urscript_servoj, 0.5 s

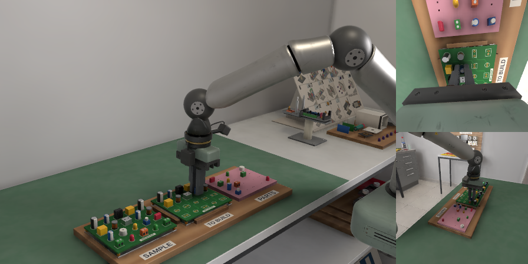R joints -68 46 -25 79 21 60 129, 415 485 900, 0 0 -100, -100 0 0, 10. Torso joints 478. Camera -306 1200 1397, 67 -67 -32, -70 -72 3
servoj([-1.1844, 0.7949, -0.4444, 1.3722, 0.3645, 1.0524, 2.2456])
rq_move(231)
set_torso([0.478])

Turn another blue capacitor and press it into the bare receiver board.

servoj([-1.1846, 0.7943, -0.4439, 1.3739, 0.3637, 1.0516, 2.2459])
rq_move(196)
